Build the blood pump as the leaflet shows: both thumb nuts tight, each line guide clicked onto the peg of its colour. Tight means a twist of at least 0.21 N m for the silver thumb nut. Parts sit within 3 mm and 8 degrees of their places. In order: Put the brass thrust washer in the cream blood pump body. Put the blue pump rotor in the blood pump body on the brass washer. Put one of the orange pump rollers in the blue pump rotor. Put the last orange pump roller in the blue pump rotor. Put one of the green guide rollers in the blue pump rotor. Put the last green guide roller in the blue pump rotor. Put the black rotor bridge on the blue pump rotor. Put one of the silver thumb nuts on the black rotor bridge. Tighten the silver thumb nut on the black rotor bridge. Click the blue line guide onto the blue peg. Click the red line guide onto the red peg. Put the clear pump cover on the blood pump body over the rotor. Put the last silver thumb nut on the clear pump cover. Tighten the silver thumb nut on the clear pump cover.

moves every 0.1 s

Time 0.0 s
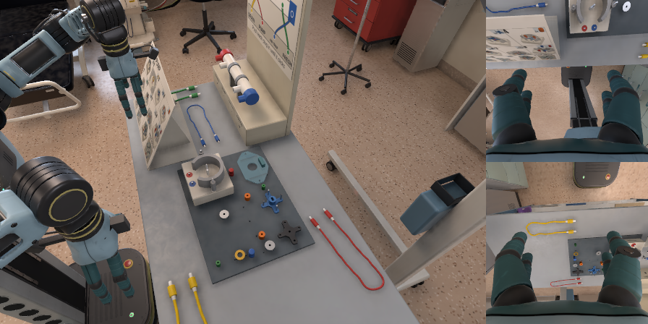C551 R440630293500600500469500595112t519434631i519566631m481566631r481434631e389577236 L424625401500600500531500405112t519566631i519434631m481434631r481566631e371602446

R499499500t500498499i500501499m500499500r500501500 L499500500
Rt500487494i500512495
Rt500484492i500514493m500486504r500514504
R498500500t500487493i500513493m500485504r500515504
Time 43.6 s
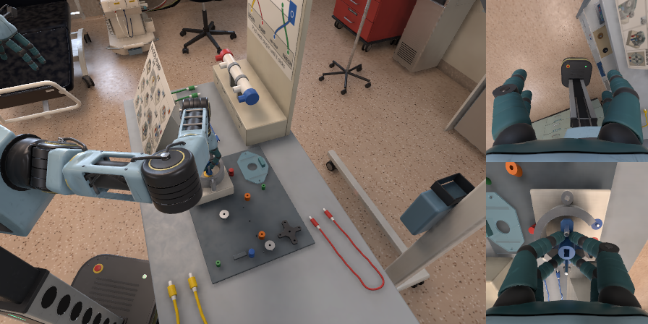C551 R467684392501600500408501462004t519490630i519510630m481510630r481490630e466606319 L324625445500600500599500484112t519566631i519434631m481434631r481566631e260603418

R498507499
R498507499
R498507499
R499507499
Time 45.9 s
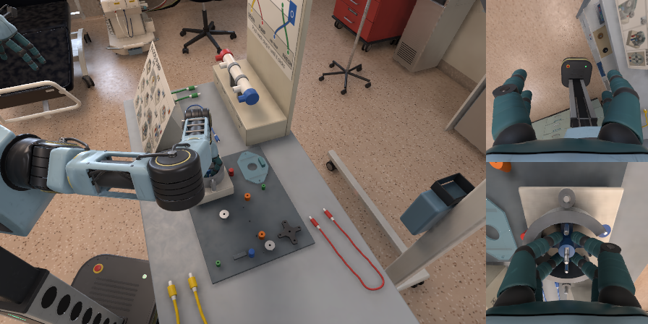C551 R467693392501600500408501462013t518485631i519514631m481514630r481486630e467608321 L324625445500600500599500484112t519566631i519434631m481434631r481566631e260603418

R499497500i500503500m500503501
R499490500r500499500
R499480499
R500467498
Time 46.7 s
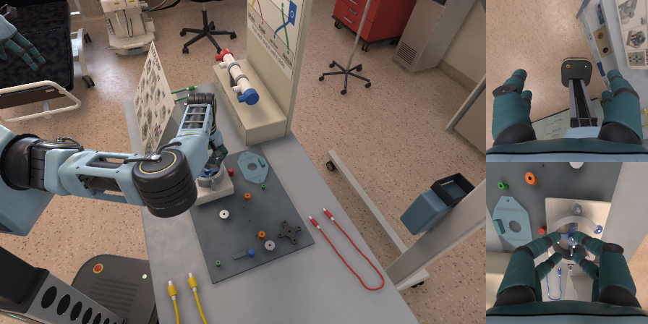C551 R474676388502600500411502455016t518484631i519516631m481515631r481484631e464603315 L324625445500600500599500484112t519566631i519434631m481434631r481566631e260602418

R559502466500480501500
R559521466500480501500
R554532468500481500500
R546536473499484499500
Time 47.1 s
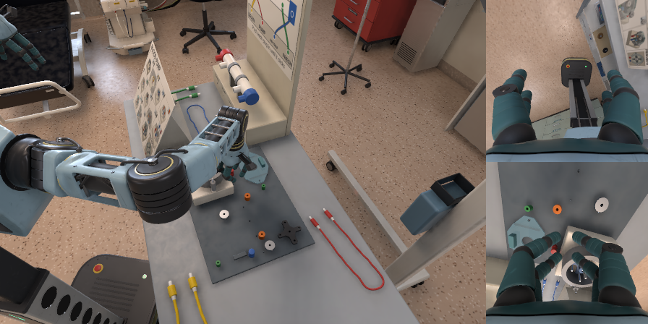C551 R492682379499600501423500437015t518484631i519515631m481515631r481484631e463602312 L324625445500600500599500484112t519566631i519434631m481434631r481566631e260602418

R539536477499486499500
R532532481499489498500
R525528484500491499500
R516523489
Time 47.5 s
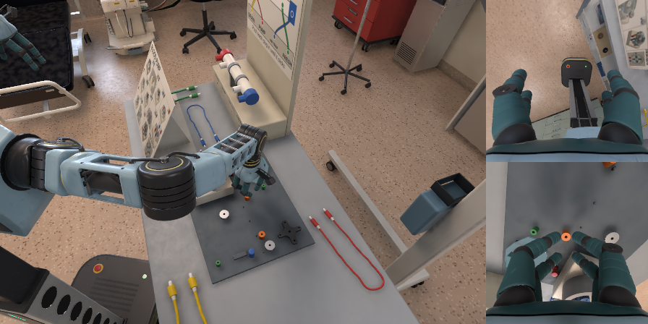C551 R503693373499600500431499427015t518484631i519515631m481515631r481484631e465605314 L324625445500600500599500484112t519566631i519434631m481434631r481566631e260602418

R508518493500497499500
R503511496
R501505498500499499500
hold
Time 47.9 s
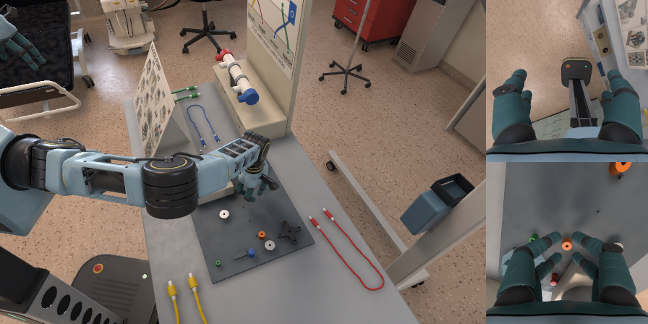C551 R505696372500600500433500426015t518484631i519515631m481515631r481484631e465606316 L324625445500600500599500484112t519566631i519434631m481434631r481566631e260602418

hold
hold
R499505499t500498500i500503501m500503500r500498501
R498511499t500493500i500508501m500508500r500492501
R498516499t500493500i500508500r500493500
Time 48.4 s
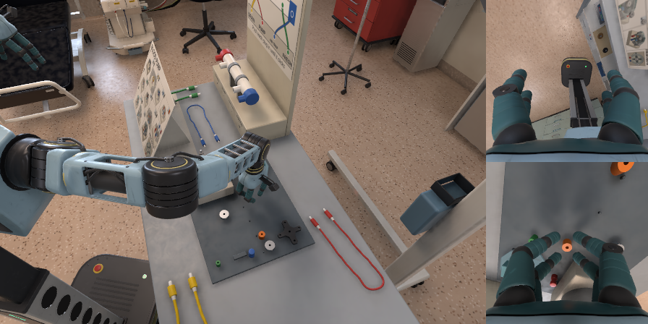C551 R505698372500600500433500426020t518482631i519518631m481518631r481482631e466607316 L324625445500600500599500484112t519566631i519434631m481434631r481566631e260602418

R499518500
R500517500
R499516499
R498513499r500499500
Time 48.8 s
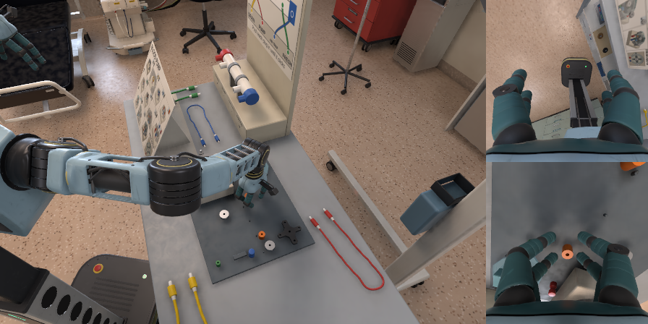C551 R505704372499600500433500426030t518477631i519523631m481523631r481477631e467609318 L324625445500600500599500484112t519566631i519434631m481434631r481566631e260602418

R499509499
R499505499
hold
hold
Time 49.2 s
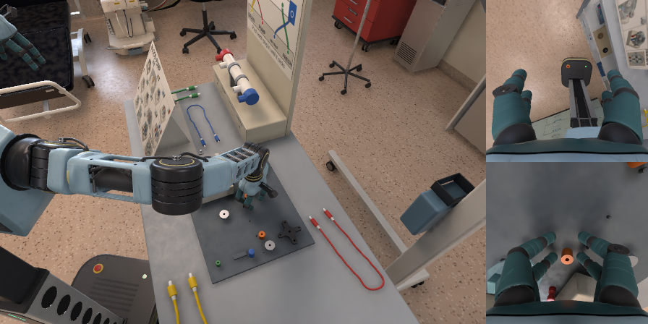C551 R505707372500600500433500426031t518477631i519523631m481523631r481477631e467610319 L324625445500600500599500484112t519566631i519434631m481434631r481566631e260602418

hold
Rm500492500r500508500
Rm500487496r500513496
Rm500487496r500513496
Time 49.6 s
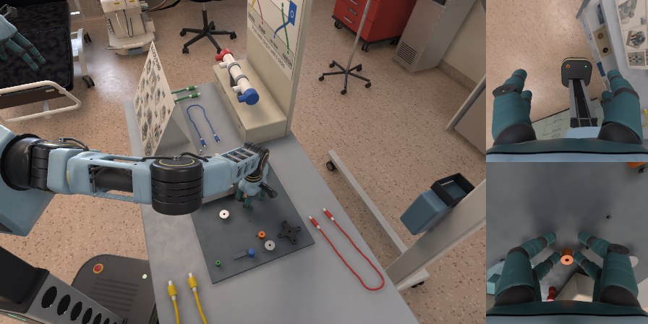C551 R504707372500600500433500426031t518477631i519523631m481516630r481484630e467610319 L324625445500600500599500484112t519566631i519434631m481434631r481566631e260602418

Rm500487495r500513495
Rm500487495r500513495
hold
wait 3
R499492499
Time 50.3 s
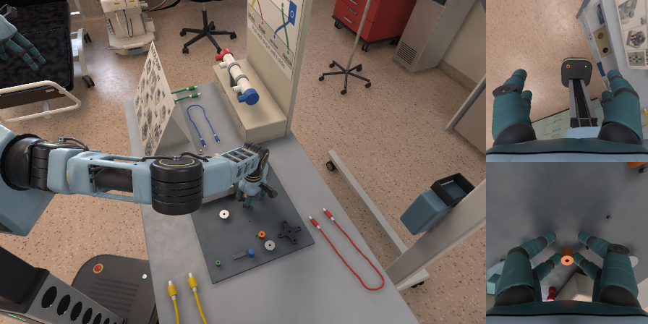C551 R505707372500600500433500426031t518477631i519523631m481515630r481485629e467610319 L324625445500600500599500484112t519566631i519434631m481434631r481566631e260602418

R497483500
R491473502500503500500e495491489
R482465504500507500500e493487486
R471457506500512500500e490483482
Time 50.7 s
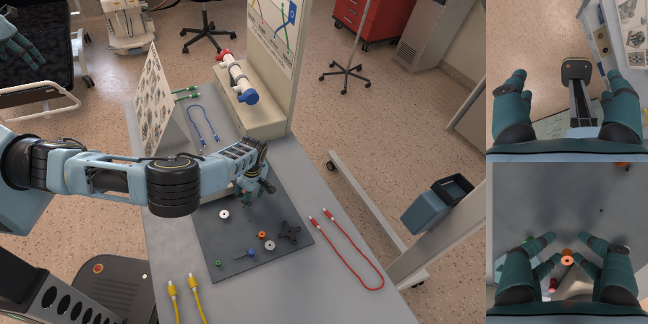C551 R502700372500600500431500428031t518477631i519523631m481515630r481485629e466607316 L324625445500600500599500484112t519566631i519434631m481434631r481566631e260602418

R462451508500515500500e488480481
R455451510500518500500e488481483
R450455512500520501500
R449466512500520501500
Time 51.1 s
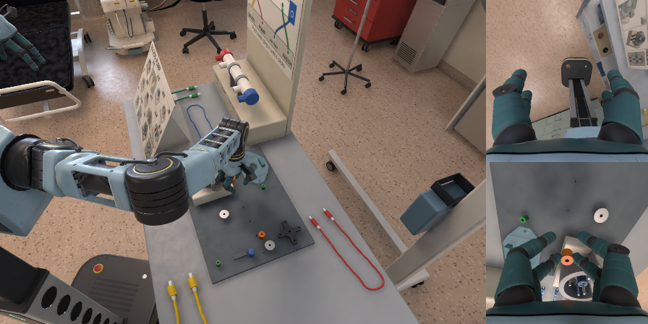C551 R490685376501600500419501442031t518477631i519523631m481515630r481485629e462601310 L324625445500600500599500484112t519566631i519434631m481434631r481566631e260603418

R451477512500519502500
R456489510500517502500
R463498508500514502500
R474507505500510501500
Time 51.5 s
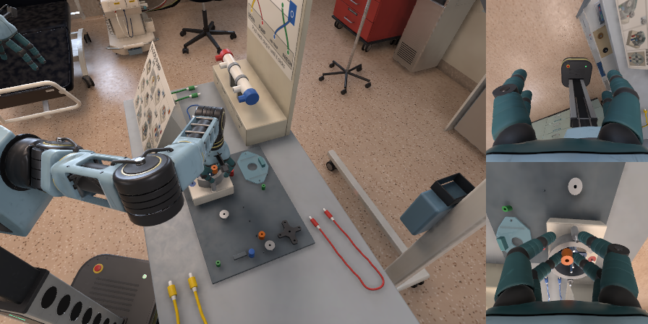C551 R476680379500600500409500458031t518477631i519523631m481515630r481485629e460598309 L324625445500600500599500484112t519566631i519434631m481434631r481566631e260603418

R484511503500506501500
R492510501
hold
hold
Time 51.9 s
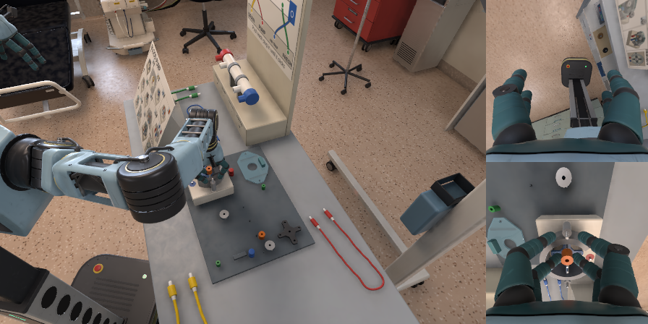C551 R472683380499600500407499463031t518477631i519523631m481515630r481485629e461598310 L324625445500600500599500484112t519566631i519434631m481434631r481566631e260603418

hold
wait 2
R499500499
R499501500
R499503499
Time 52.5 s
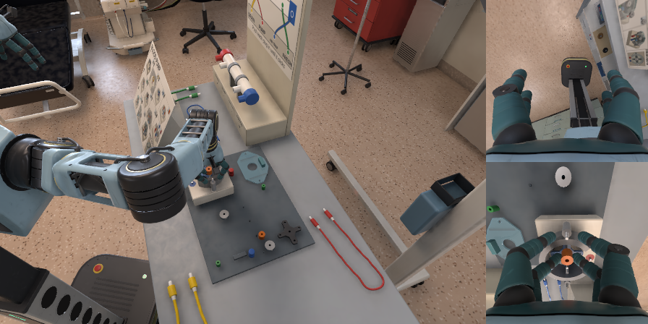C551 R472683380499600500407499463031t518477631i519523631m481515630r481485629e461598310 L324625445500600500599500484112t519566631i519434631m481434631r481566631e260603418

R499505499
R499506499
R499506499
R499506499
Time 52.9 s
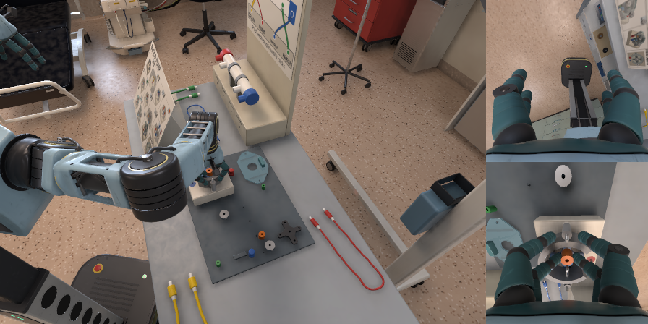C551 R472686380499600500407499463031t518477631i519523631m481515630r481485629e461599311 L324625445500600500599500484112t519566631i519434631m481434631r481566631e260603418

R499506499
R499506499
R499506499
hold
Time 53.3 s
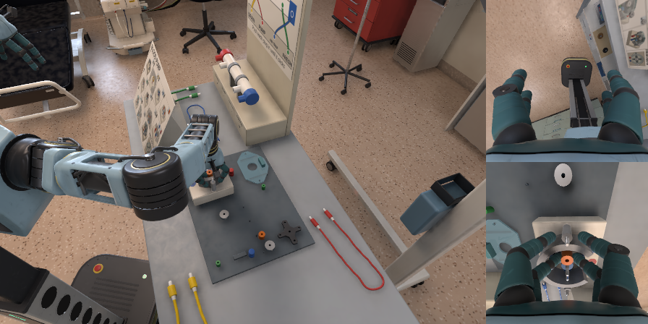C551 R472688380499600500407499463031t518477631i519523631m481515630r481485629e462599312 L324625445500600500599500484112t519566631i519434631m481434631r481566631e260603418

hold
hold
hold
Rm500505500r500495500
Rm500507500r500493500
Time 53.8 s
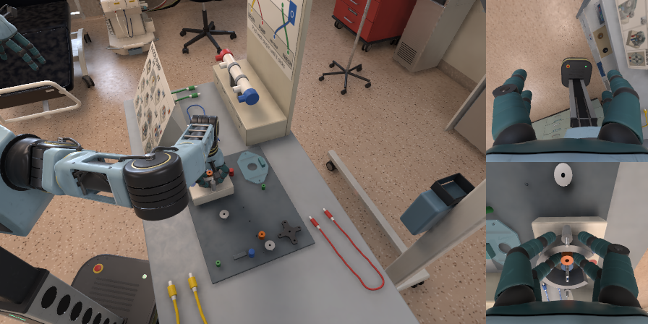C551 R472688380499600500407499463031t518477631i519523631m481517630r481484629e462600312 L324625445500600500599500484112t519566631i519434631m481434631r481566631e260603418

Rm500507499r500493499
Rm500507499r500493499
R499500499m500507500r500493500
Rm500506501r500493501
hold
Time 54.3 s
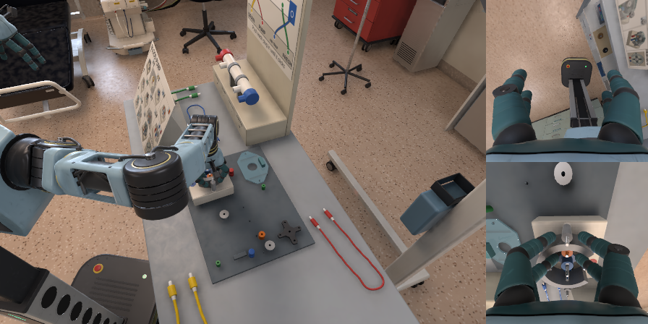C551 R472688381499600500407499463031t518477631i519523631m481521628r481479628e462600312 L324625445500600500599500484112t519566631i519434631m481434631r481566631e260603418

hold
hold
R500492498t500503500i500497500m500500503r500499503
R500482497
R502468496499500499500r500500503
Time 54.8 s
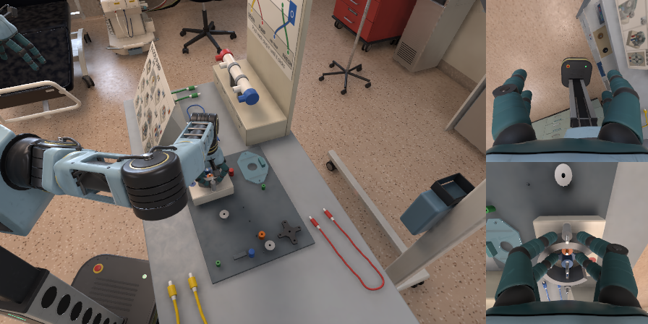C551 R472685380499600500407499463026t518479631i519521631m481521631r481478630e462599311 L324625445500600500599500484112t519566631i519434631m481434631r481566631e260603418

R505457492498499499500i500500501m500502501r500499501e492494488
R516455481495496497500t500504499i500495499m500496499r500504500
R529460469491494496500t500501500i500499500m500499500r500502500
R542477457488492494500
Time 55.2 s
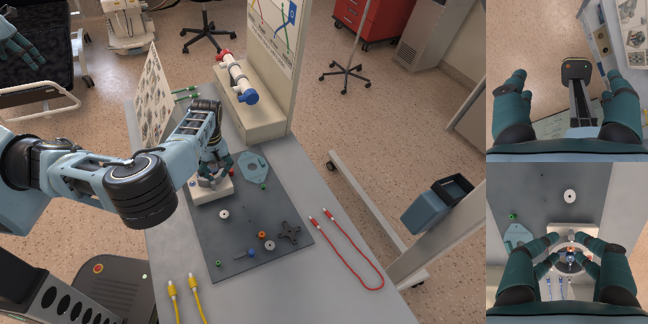C551 R478672374503600495409500459022t518481631i519519631m481520631r481480631e458596306 L324625445500600500599500484112t519566631i519434631m481434631r481566631e260602418

R549496449486490493500
R552514445485490492500t500499500
R552525444484490491500
R549533447485490491500
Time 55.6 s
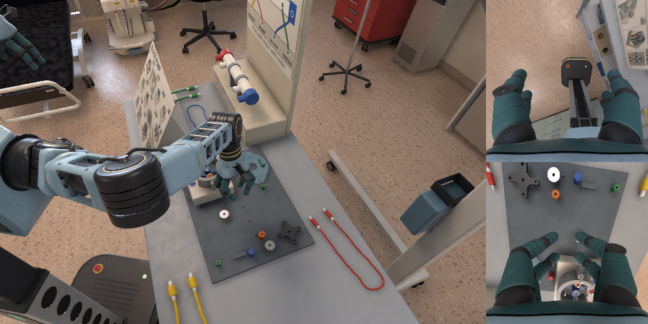C551 R495676357512597480414500450023t518480631i519520631m481520631r481480631e456593305 L324625445500600500599500484112t519566631i519434631m481434631r481566631e260603418

R546537451487490491500
R540537456488491492500e509508509
R535535461490493493500
R528531468492494493500
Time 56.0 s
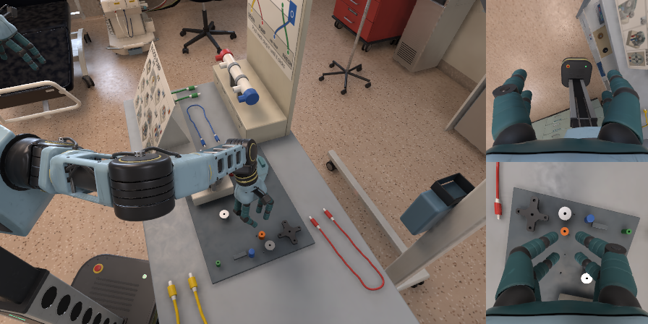C551 R508688344521593470418500442023t518480631i519520631m481520631r481480631e458594308 L324625445500600500599500484112t519566631i519434631m481434631r481566631e260602418

R523527474493495494500
R516523481495496496500
R510519488497497497500
R504513493
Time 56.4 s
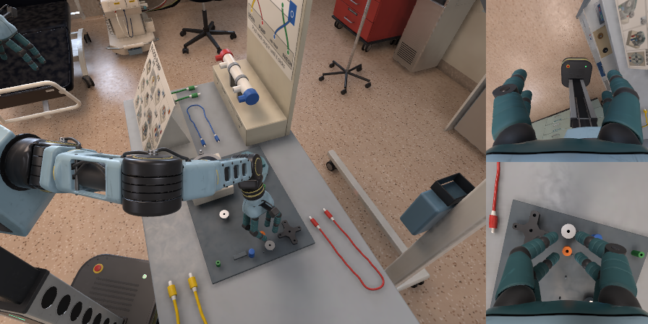C551 R514695338526590466421500439023t518480631i519520631m481520631r481480631e461597311 L324625445500600500599500484112t519566631i519434631m481434631r481566631e260602418

hold
R499502498
hold
hold
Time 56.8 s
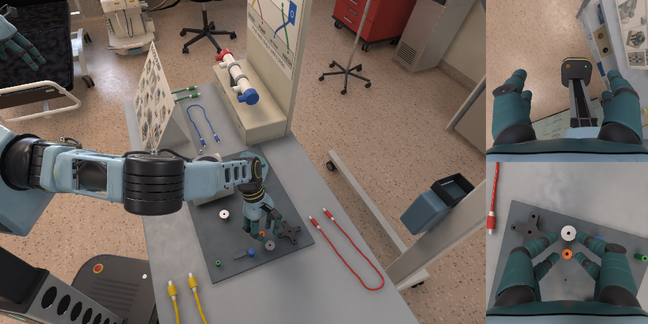C551 R514696337527590466421500439023t518480631i519520631m481520631r481480631e461598311 L324625445500600500599500484112t519566631i519434631m481434631r481566631e260602418

R499504499t500496500i500504500m500503500r500497500
R499509499
R499513499t500497500m500503500
R499514499
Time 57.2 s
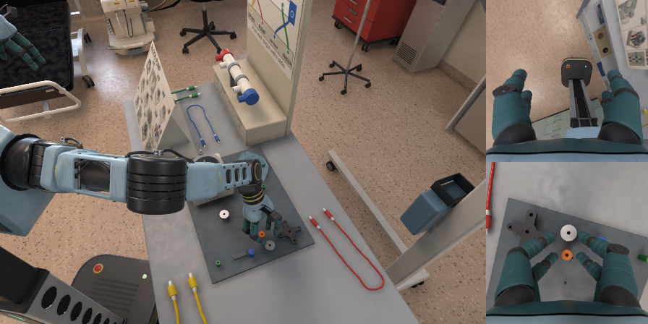C551 R514699337527590466421500439031t518476631i519523631m481523631r481477631e462599312 L324625445500600500599500484112t519566631i519434631m481434631r481566631e260602418

R499514499
R499512500
R499510500
R499507499
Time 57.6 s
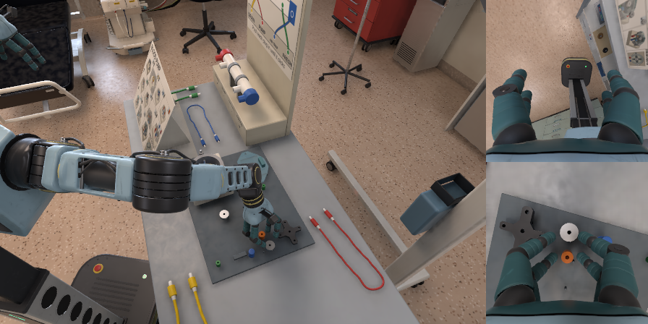C551 R514703338527590466421500439031t518476631i519524631m481523631r481477631e463601314 L324625445500600500599500484112t519566631i519434631m481434631r481566631e260602418

hold
R499502499
hold
hold
hold
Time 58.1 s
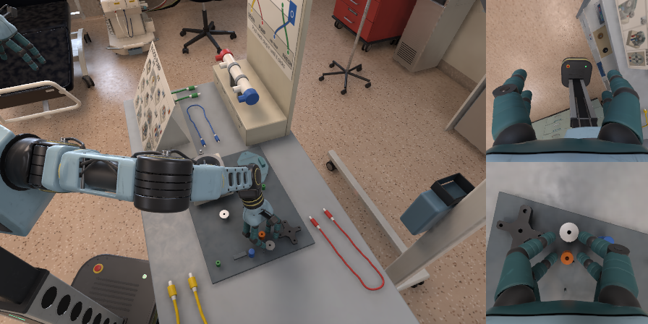C551 R514705337527590466421500439031t518476631i519524631m481523631r481477631e464602314 L324625445500600500599500484112t519566631i519434631m481434631r481566631e260602418

Rm500492500r500508500
Rm500487496r500513496
Rm500487496r500513496
Rm500487495r500513495
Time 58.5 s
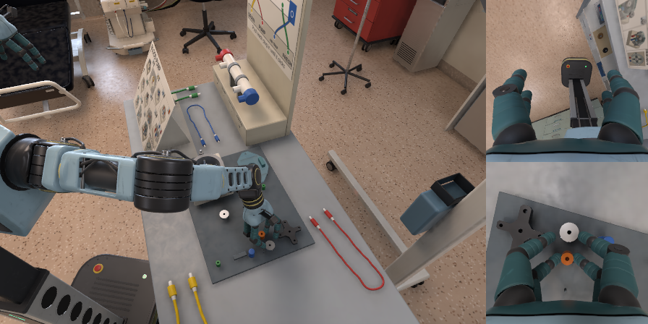C551 R514705337527590466421500439031t518476631i519524631m481516629r481485629e464602314 L324625445500600500599500484112t519566631i519434631m481434631r481566631e260602418

Rm500487495r500513495
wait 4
R498491499
R498483500500499500500
R494473505500493500500
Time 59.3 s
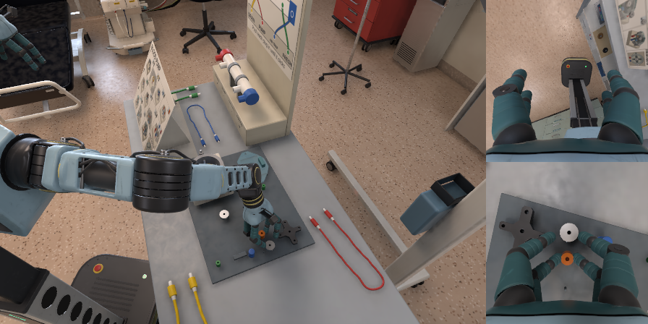C551 R514703337527590466421500438031t518476631i519524631m481515629r481485629e463600314 L324625445500600500599500484112t519566631i519434631m481434631r481566631e260602418

R489469511500485500500
R482469519500475500500e486481486
R477473525500467500500e484481485
R473476530500461500500e484482485
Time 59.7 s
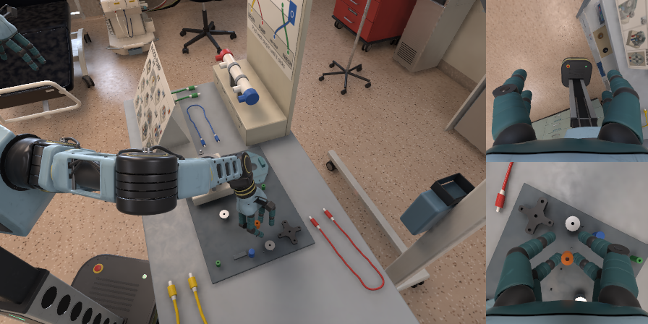C551 R510693343534590473437500422031t518476631i519524631m481515629r481485629e459594309 L324625445500600500599500484112t519566631i519434631m481434631r481566631e260603418

R472477532500457500500
R471477533500455500500
R470477533500455501500
R470478534500455501500
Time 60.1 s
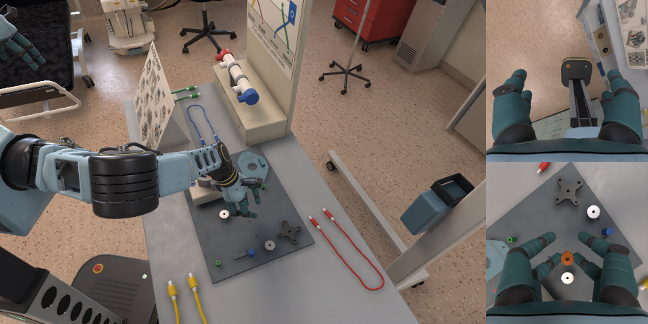C551 R501686354543590491480500402031t518476631i519524631m481515629r481485629e453588305 L324625445500600500599500484112t519566631i519434631m481434631r481566631e260602418

R471479534500455501500
R471481534500454500500
R472483534501454500500
R472484534501454500500
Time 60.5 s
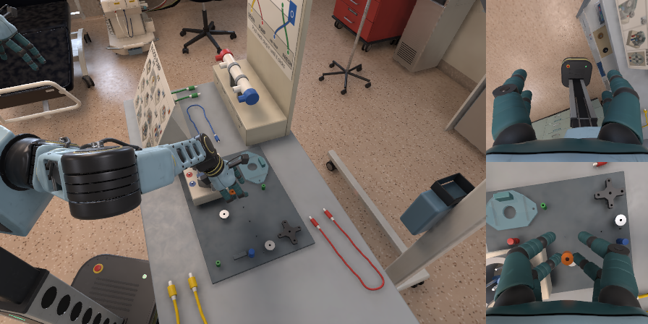C551 R492680365542590512529499404031t518476631i519524631m481515629r481485629e448583302 L324625445500600500599500484112t519566631i519434631m481434631r481566631e260602418

R472486534501455501500e492495495
R472487534501455500500
R472489534501454500500
R473491535501454500500
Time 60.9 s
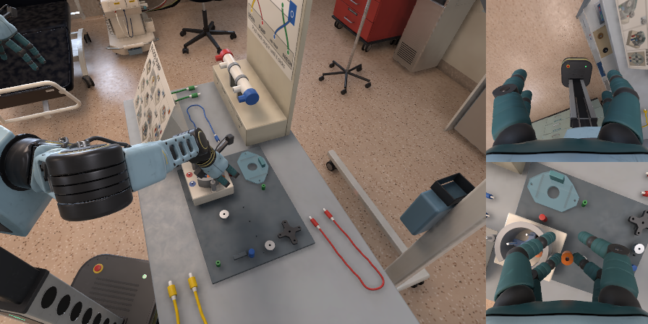C551 R483676377531590530572499430031t518476631i519524631m481515629r481485629e446582301 L324625445500600500599500484112t519566631i519434631m481434631r481566631e260602418

R473492535501454501500
R473494535501455501500
R473494535501455501500
R474495534501456500500
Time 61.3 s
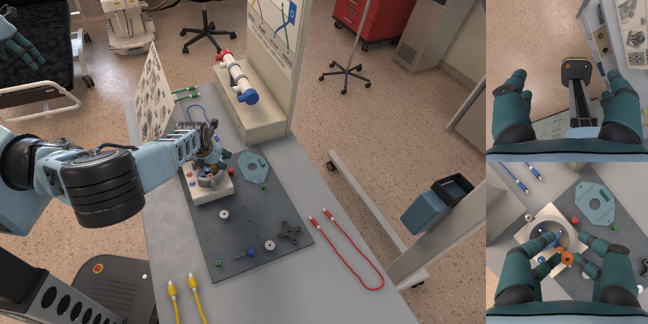C551 R474674388512591541596499473031t518476631i519524631m481515629r481485629e450587301 L324625445500600500599500484112t519566631i519434631m481434631r481566631e260602418

R475496533501458500500
R477498530501462500500
R479502527501466500500
R482509521501472501500
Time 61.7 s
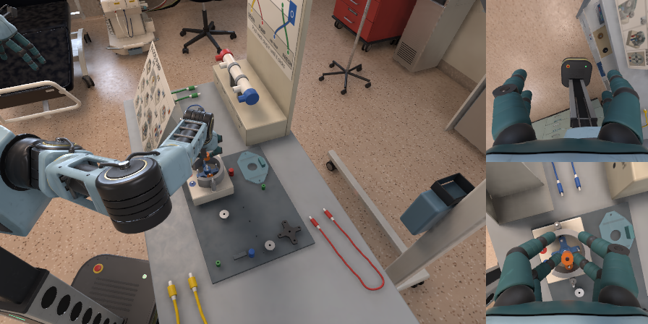C551 R467674398494590542599499516031t518476631i519524631m481515629r481485629e457596305 L324625445500600500599500484112t519566631i519434631m481434631r481566631e260602418

R486515517501478500500
R490518511501486500500
R494518505500492500500
R496513501
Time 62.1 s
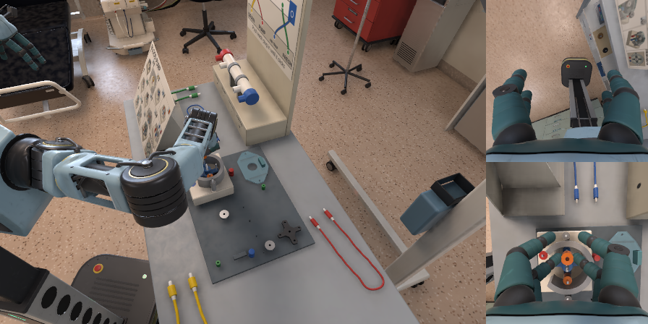C551 R463679403485590541594500535031t518476631i519524631m481515629r481485629e462601310 L324625445500600500599500484112t519566631i519434631m481434631r481566631e260602418

hold
hold
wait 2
R499500500
hold
